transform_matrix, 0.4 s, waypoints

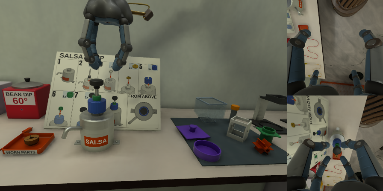R 544 97 1028, 6 2 -100, -44 90 -1, 58, tips 0 -38 179, 38 0 179, 0 39 179, -38 0 178. L 339 481 1085, 8 -4 -100, -91 -40 -6, 195, tips 0 110 179, 110 0 179, 0 -110 179, -110 0 179. Base. Camera 103 217 1062, 83 -48 -28, -48 -87 7
right matrix: -0.895 -0.442 0.058 0.544 -0.441 0.897 0.022 0.097 -0.061 -0.005 -0.998 1.028; gripper: 0.058; thumb: 0.000 -0.038 0.179; index: 0.038 0.000 0.179; middle: 0.000 0.039 0.179; ring: -0.038 0.000 0.178
left matrix: 0.398 -0.914 0.078 0.339 -0.915 -0.401 -0.036 0.481 0.064 -0.057 -0.996 1.085; gripper: 0.195; thumb: 0.000 0.110 0.179; index: 0.110 0.000 0.179; middle: 0.000 -0.110 0.179; ring: -0.110 0.000 0.179
base: 0.000 0.000 0.000

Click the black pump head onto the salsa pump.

right matrix: -0.851 -0.439 0.288 0.531 -0.421 0.899 0.124 0.008 -0.314 -0.016 -0.949 1.045; gripper: 0.057; thumb: 0.000 -0.039 0.179; middle: -0.001 0.039 0.179; ring: -0.038 0.000 0.179
left matrix: 0.398 -0.914 0.078 0.338 -0.915 -0.401 -0.034 0.480 0.063 -0.058 -0.996 1.086
